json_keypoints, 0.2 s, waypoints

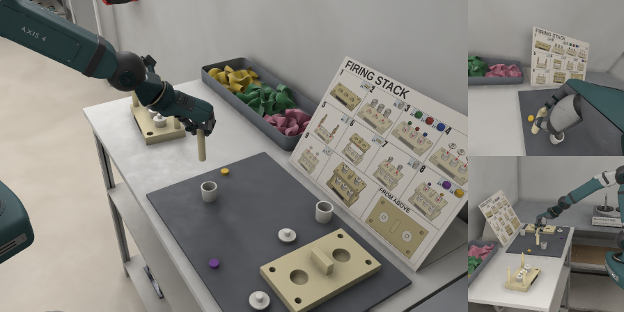R 501 -241 148, 35 19 -92, 50 -87 1, 5, tips 15 32 124, 16 60 125, 6 45 63. Base. Camera -92 -845 688, 62 52 -59, 65 -76 0
{"arm": {"points": [459.8, -264.1, 257.7, 495.1, -229.8, 147.5, 507.8, -251.7, 147.7], "thumb": [15.1, 32.0, 124.0], "index": [15.6, 60.1, 125.1], "middle": [6.5, 44.8, 62.5]}, "base": [0.0, 0.0, 0.000]}

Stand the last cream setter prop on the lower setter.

{"arm": {"points": [472.5, -210.2, 256.7, 504.9, -173.9, 146.6, 516.7, -190.0, 146.5], "thumb": [16.1, 40.8, 121.4], "index": [17.4, 51.8, 122.8], "middle": [6.4, 44.8, 62.4]}, "base": [0.2, 0.0, 0.000]}
